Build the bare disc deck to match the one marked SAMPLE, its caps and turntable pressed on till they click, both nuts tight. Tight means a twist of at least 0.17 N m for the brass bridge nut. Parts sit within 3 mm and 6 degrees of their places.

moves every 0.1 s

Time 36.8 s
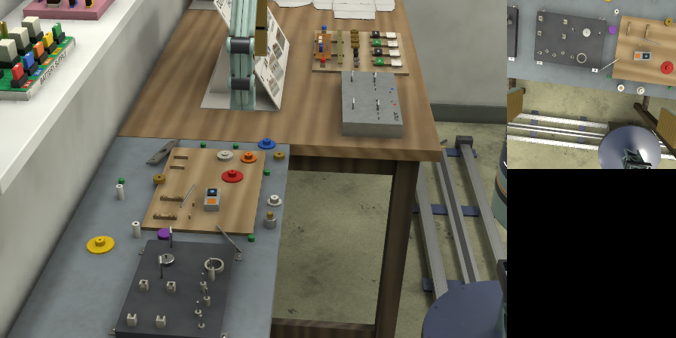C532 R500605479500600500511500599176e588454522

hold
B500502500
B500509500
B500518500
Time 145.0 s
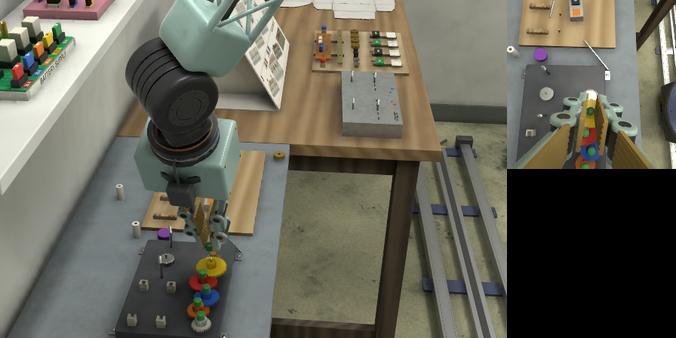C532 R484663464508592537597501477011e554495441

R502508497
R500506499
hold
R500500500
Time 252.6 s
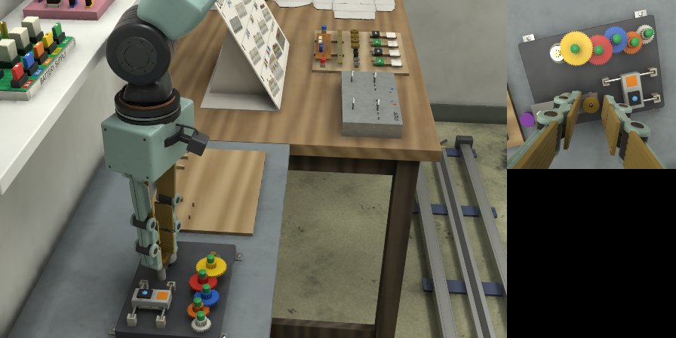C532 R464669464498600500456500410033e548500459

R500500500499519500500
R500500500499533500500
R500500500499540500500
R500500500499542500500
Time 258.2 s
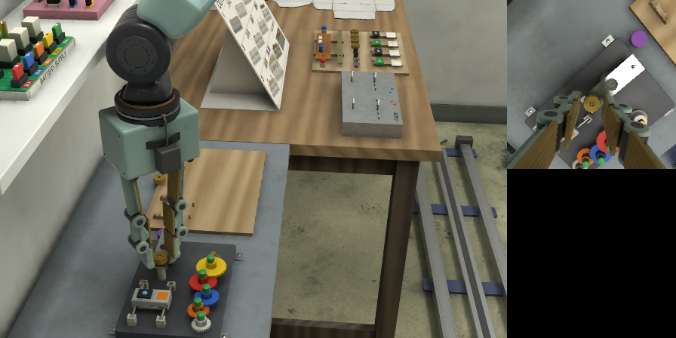C532 R464669464498600500578501562033e548500459

R500501500501459500500
R500500500501459500500
R500500500500459500500
R500500500500460500500
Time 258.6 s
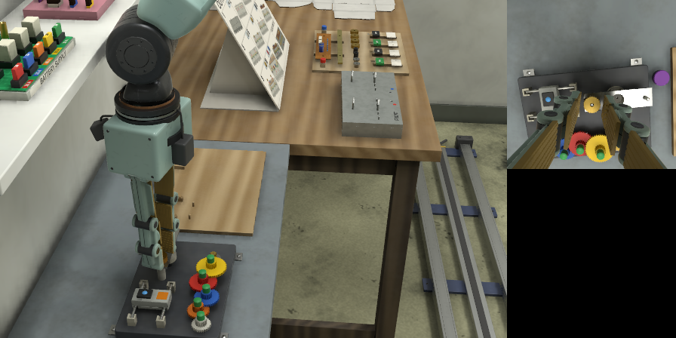C532 R464669464498600500534500594033e548500459

R500500500501460500500
R500500500501459500500
R500500500501459500500
R500500500501459500500
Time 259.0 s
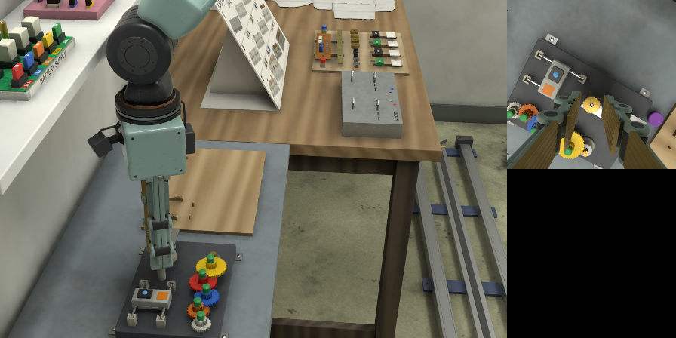C532 R464669464498600500466499594033e548500459

R500500500501459500500
R500500500501459500500
R500500500501459500500
R500500500501459500500
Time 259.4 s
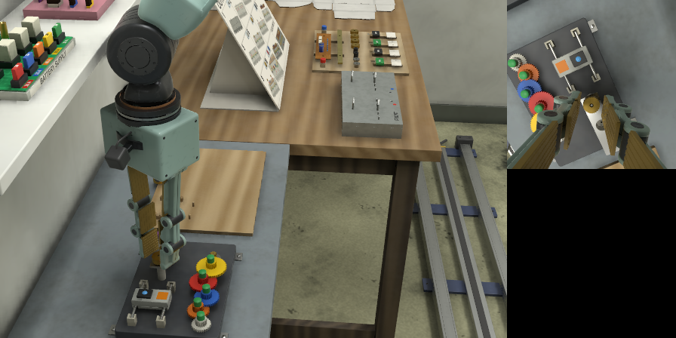C532 R464669464498600500422498562033e548500459

R500500500501459499500
R500500500501459499500
R500500500500459500500
R500499500500460500500
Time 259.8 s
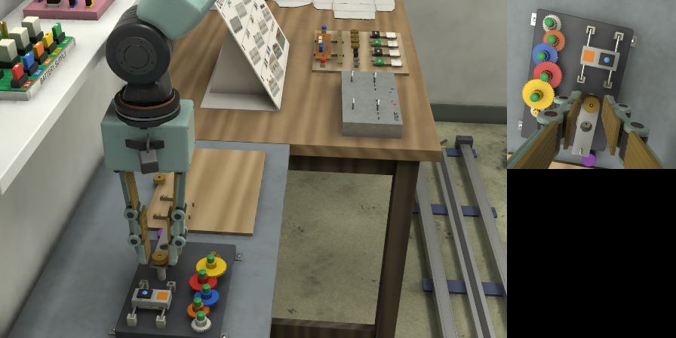C532 R464669464498600500400498505033e548500459

R500500500501460500500
R500500500501459500500
R500500500501459500500
R500500500500459500500
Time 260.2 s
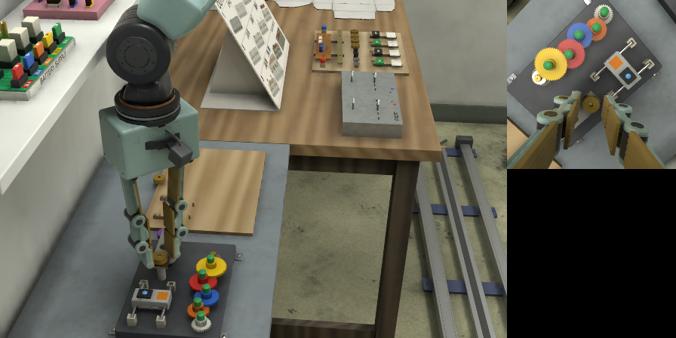C532 R464669464498600500421499439033e548500459

R500500500500459500500
R500500501501464500500
R500500500501470500480
R500500500500487500500
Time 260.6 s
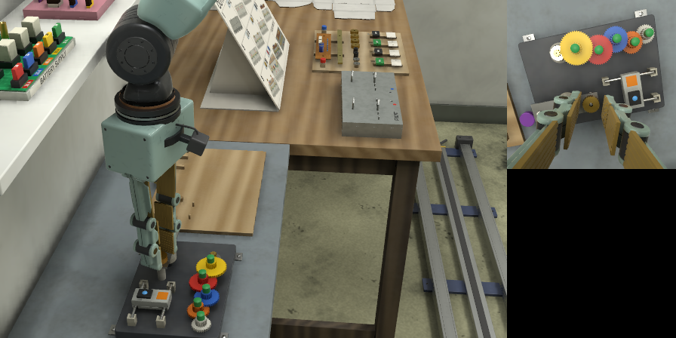C532 R464669464498600500459500409030e548500459

R500500500500509500500
R500500500499526500500
R500500500499536500500
R500500500499541500500
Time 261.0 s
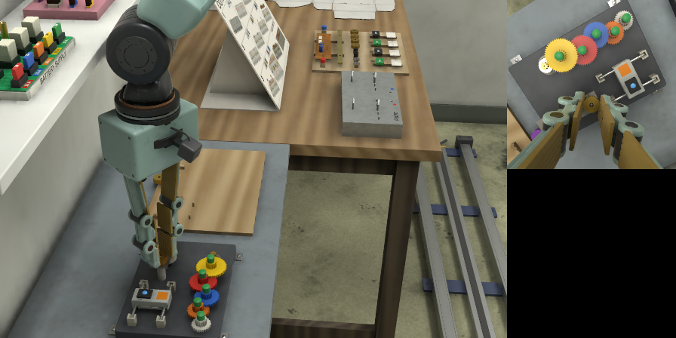C532 R464669464498600500432499427022e548500459

R500500500499542500500
R500500500499541500500
R500500500499541501500
R500500500499541501500
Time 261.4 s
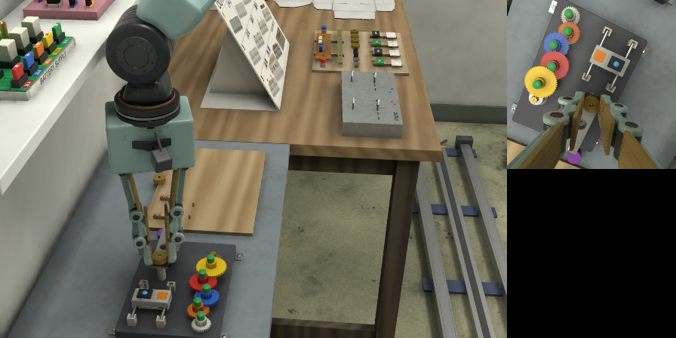C532 R464669464498600500402499481022e548500459

R500500500499541500500
R500500500499541500500
R500500500500541500500
R500500500499541500500
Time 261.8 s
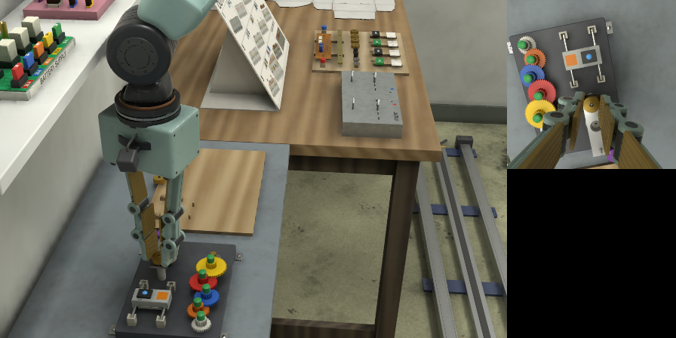C532 R464669464498600501413498549022e548500459

R500500500499541500500
R500500500499541500500
R500500500499541500500
R500500500499541500500
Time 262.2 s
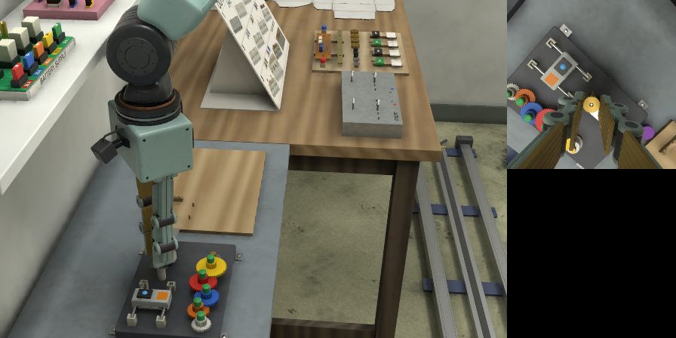C532 R464669464498600501451498587022e548500459

R500500500499541500500
R500500500499541500500
R500500500498541500500
R500499500498541500500
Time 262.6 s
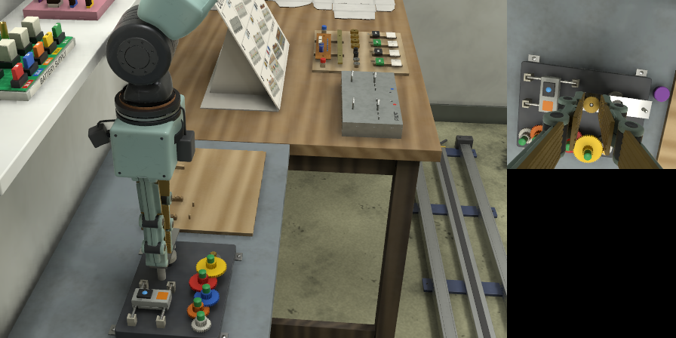C532 R464669464498600500519500598022e548500459

R500500500499541500500
R500500500499541501500
R500500500499541501500
R500499500499541500500
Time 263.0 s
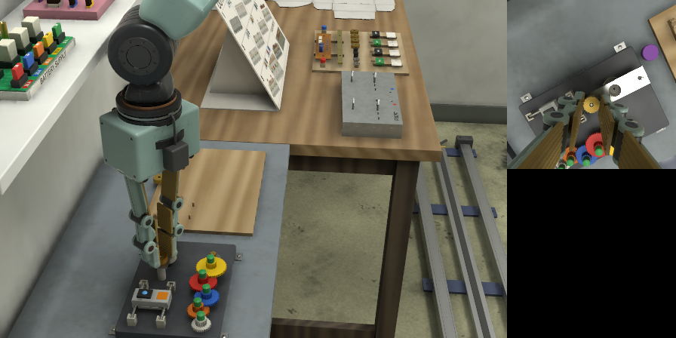C532 R464669464498600501573501568022e548500459

R500499500499541499500
R500499500499541500500
R500499500499541501500
R500499500499541501500
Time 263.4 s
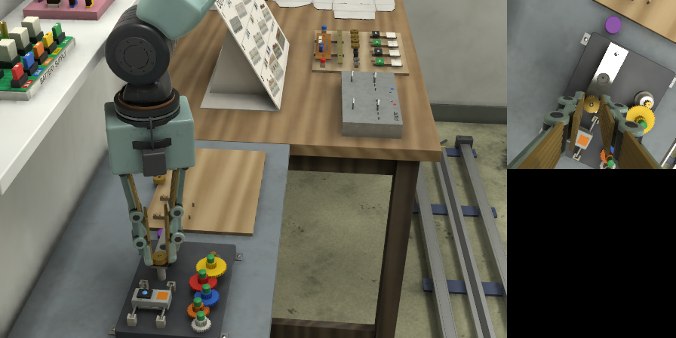C532 R464669464498600501599502513022e547500459

R500499500499541500500
R500499500499541500500
R500499500499541500500
R500499500499541500500
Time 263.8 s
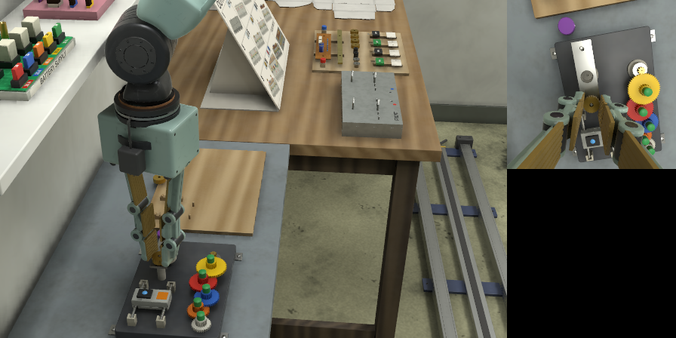C532 R464669464499600500588501452022e547500459

R500499500499541500500
R500499500499541500500
R500499500499541500500
R500499500499535500500
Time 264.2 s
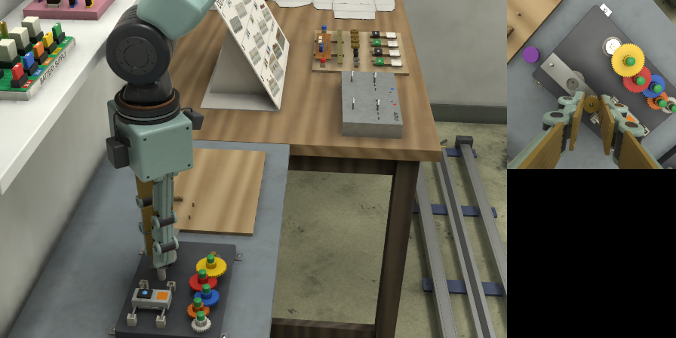C532 R464669464498600500550501414022e548500459

R500499500499528500500
R500499500500517500500
R500499500500507500500
hold
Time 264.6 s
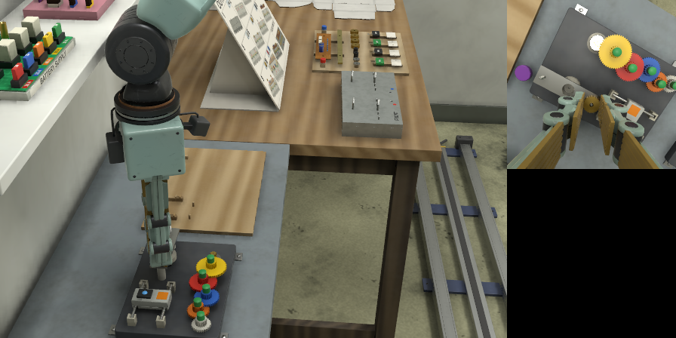C532 R464669464499600500525501403022e548500459

hold
R500499500500489500510
R500499500500478500500
R500499500500468500500
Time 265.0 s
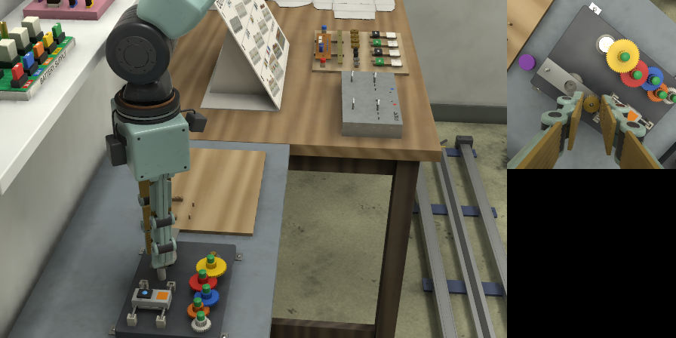C532 R464669464498600500545501411031e548500459

R500500500501462500500
R500501500501459500500
R500501499501459500500
R500500500501459500500
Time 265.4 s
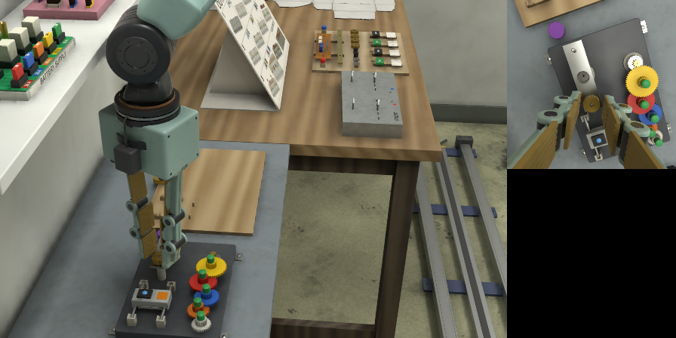C532 R464669464498600500585502447033e548500459

R500500500501459500500
R500500500500460500500
R500500500500460500500
R500500500501459500500
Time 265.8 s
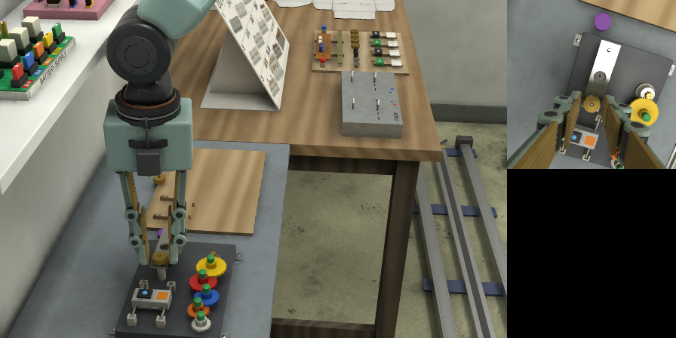C532 R464669464498600500599502513033e548500459

R500500500501459500500
R500500500501459500500
R500500500501459500500
R500500500501461499500
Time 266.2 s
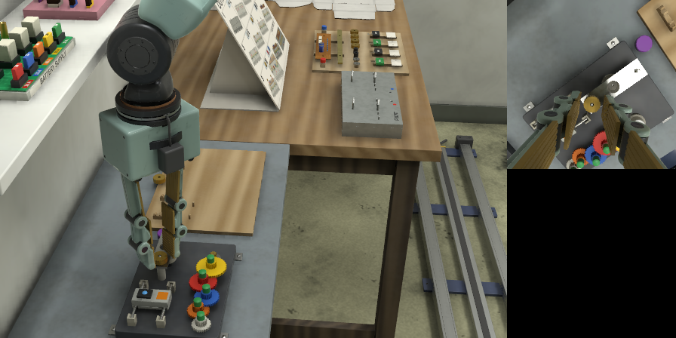C532 R464669464498600500573501569033e548500459

R500500500501466499500
R500500500500475500480
R500499500500495500500
R500500500500515500500
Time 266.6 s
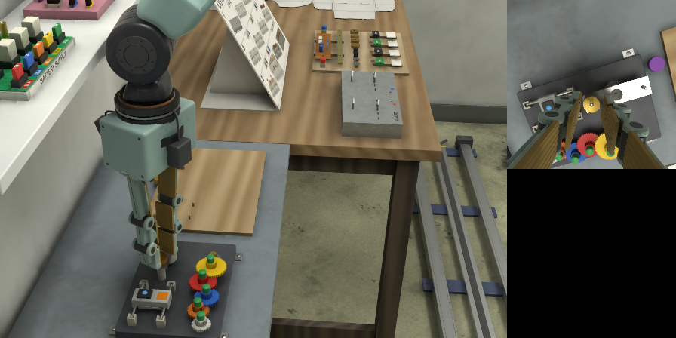C532 R464669464498600500555501583025e548500459

R500500500499530500500
R500500500499538500500
R500500500499541500500
R500500500499541500500
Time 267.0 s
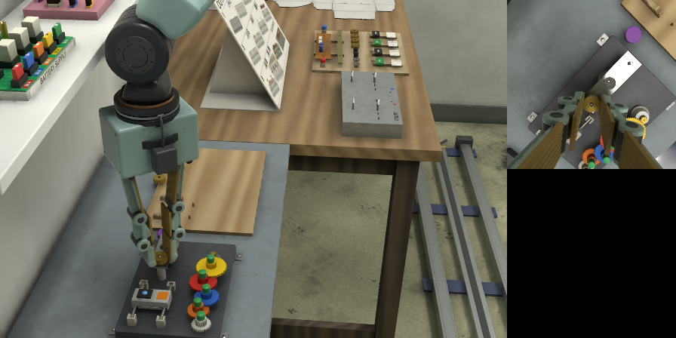C532 R464669464499600500591501541023e547500459

R500500500499539501500
R500500500500533500500
R500500500500523500500
R500500500500512500500
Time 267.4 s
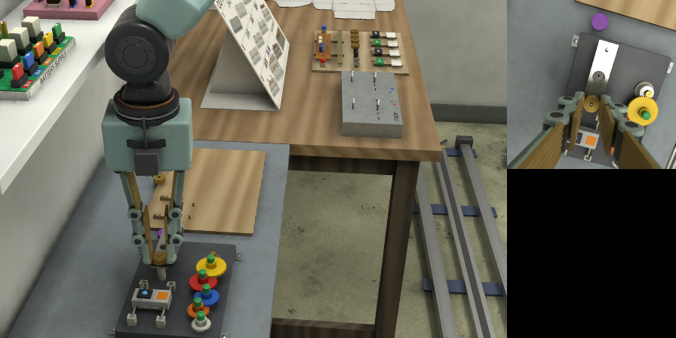C532 R464669464499600500600501501022e548500459

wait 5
R500501500
hold
hold
R500501500500509500500
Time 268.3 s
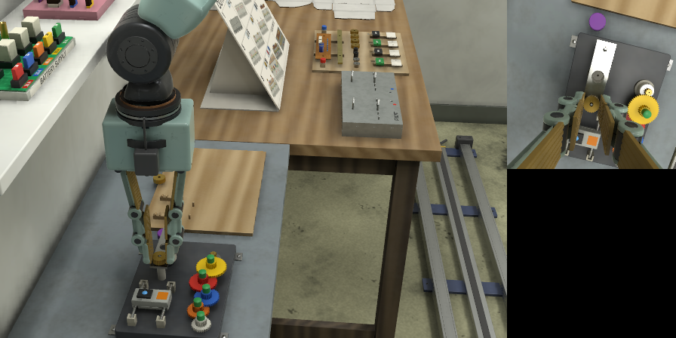C532 R464669464498600500600502499022e548500459

R500501500500519500500
R500501500499530500500
R500501500499537500500
R500501500499534500500
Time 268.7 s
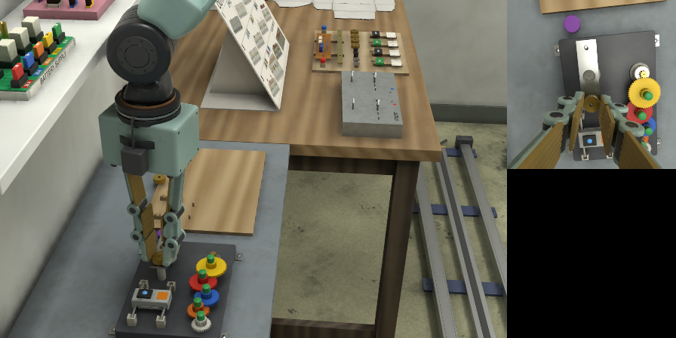C532 R464669464498600500591502460023e548500459

R500500500500526500500
R500500500500515500500
hold
hold
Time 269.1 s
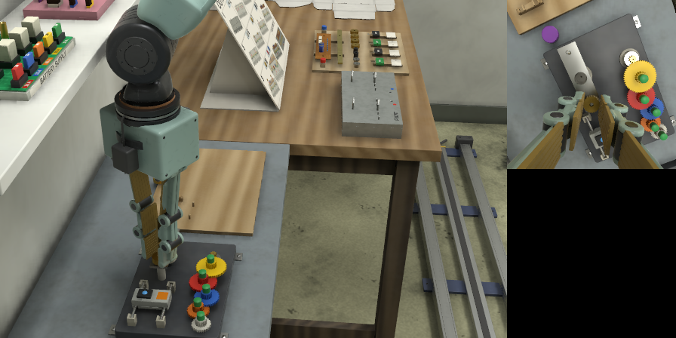C532 R464669464498600500579501438022e548500459

R500500500500500500510
R500500500500499500500
R500500500500498500500
R500499500500497500500
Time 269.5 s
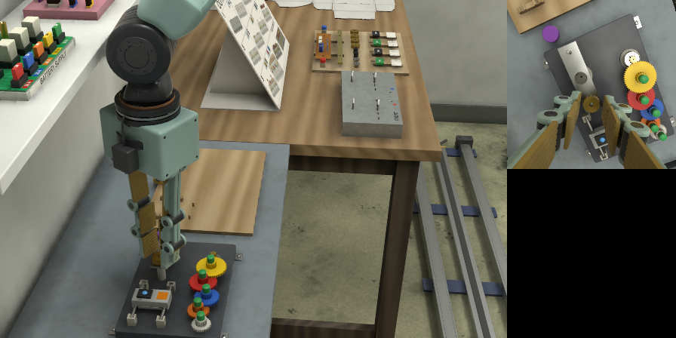C532 R464669464498600500580501440033e548500459

R500498500500491500500
R500497500500485500500
R500497500500483500500
R500497500500484500481
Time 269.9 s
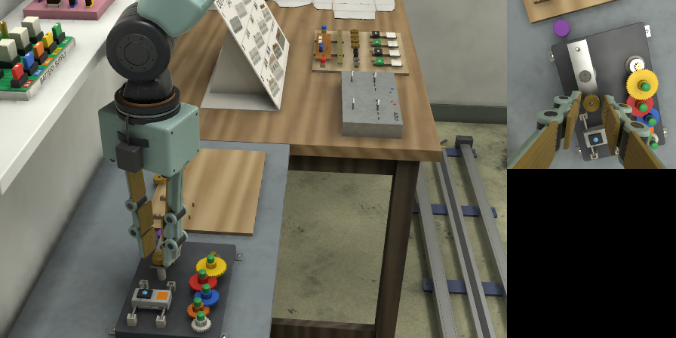C532 R464668464498600500588502453033e548499459

R500498500500489500500
R500499500500494500500
R500500500500497500500
hold
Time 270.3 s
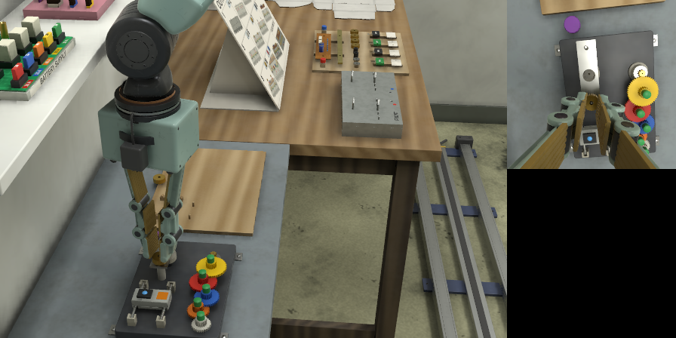C532 R464667464498600500594502467014e549499459

hold
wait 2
R500502500
R500504500
R500505500
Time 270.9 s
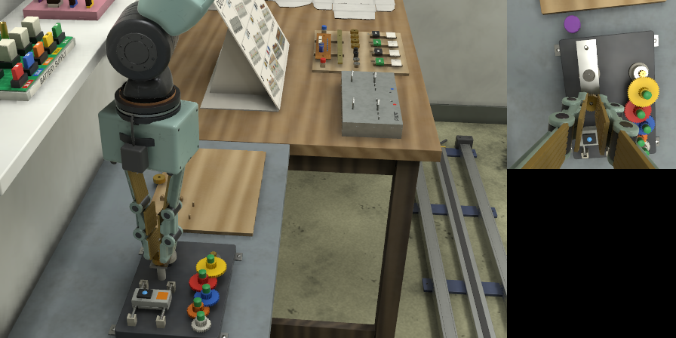C532 R464668464498600500594502467014e548500459

R500505500
R500508500
R499510500
R499513500
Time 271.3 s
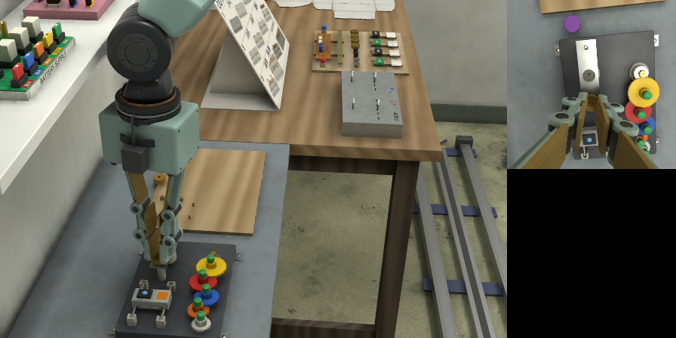C532 R464668464498600500594502467014e548500459

R499515500500502500500
R500516500500509500500
R500516500500518500500
R500516500500529500500
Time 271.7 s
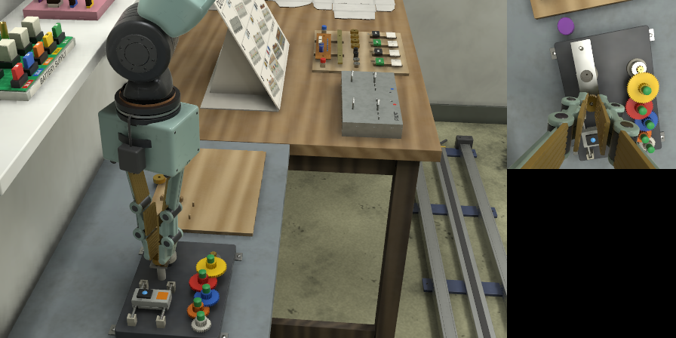C532 R464668464498600500589502455014e548500459

R500516500500537500500
R500516500499540500500
R500516500499541500500
R499516500499537500500
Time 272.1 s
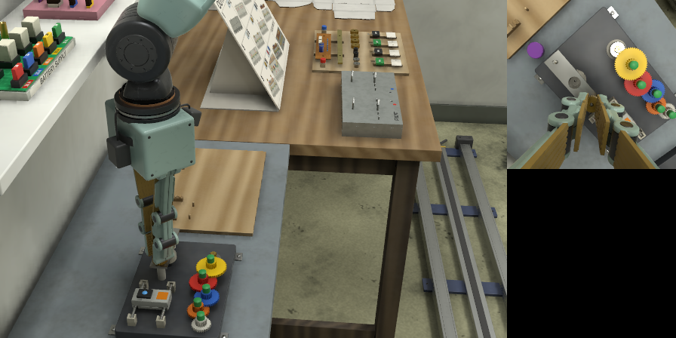C532 R464668465499600500551501414014e548500459

R499516499499528501500
R500516499500518501500
hold
hold
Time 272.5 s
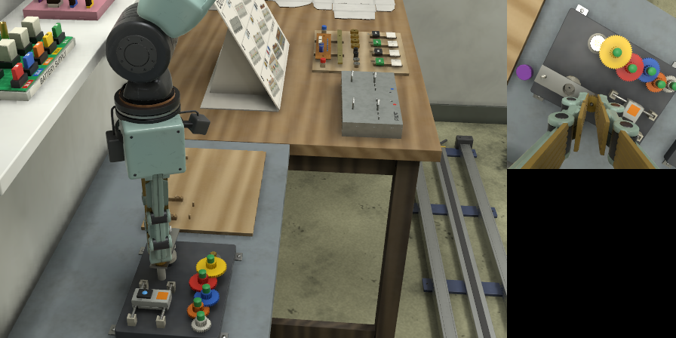C532 R464668464498600501526501403014e548500459

R500515500
R500509500
R500503500
R500495500
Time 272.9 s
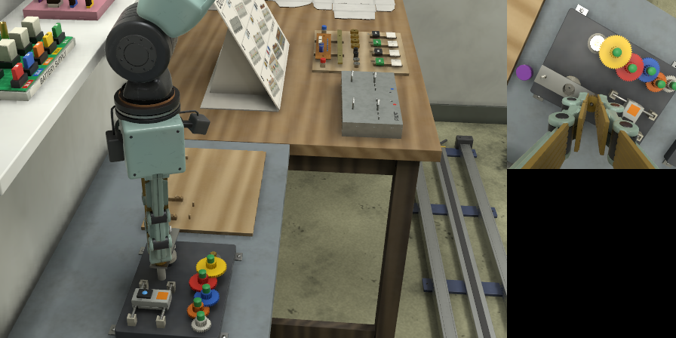C532 R464668465499600500525501403013e548500459

R500487501
R501483506500500501500
R503487514499500502500
R507492530498500504500
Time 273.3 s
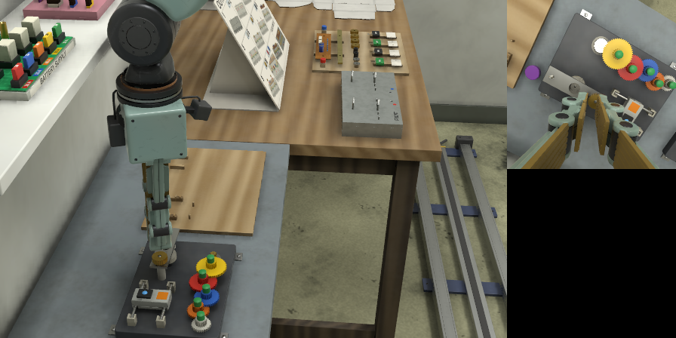C532 R464663467497600500525501403014e552497460

R510494546498500505520
R512495556498499506500
R511496558498499507500
R508497558498500507500
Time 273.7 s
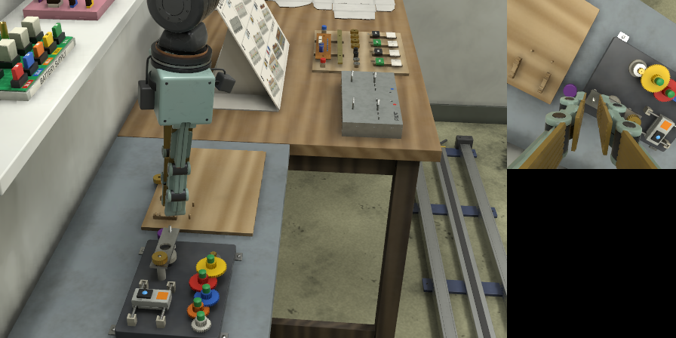C532 R469660489488599496526499404025e560492474

R501501557499500507500
R491505555499500506500
R482508554500500506500
R477511555500500506500
